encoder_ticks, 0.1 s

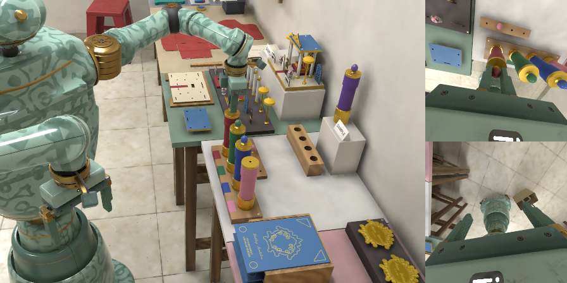R joints 122 29 -100 107 -102 103 -137, 434 -96 284, 0 0 -100, 0 -100 0, 110. L joints 88 103 -77 114 131 -114 -80, 317 526 213, -1 0 -100, 78 -62 0, 19. Torso joints 314. Base. Camera 990 -367 941, -51 60 -61, 75 66 4
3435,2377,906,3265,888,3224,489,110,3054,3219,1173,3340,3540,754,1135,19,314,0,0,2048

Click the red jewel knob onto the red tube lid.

3435,2377,906,3265,888,3224,489,110,3051,3219,1161,3341,3523,775,1125,9,314,0,0,2048
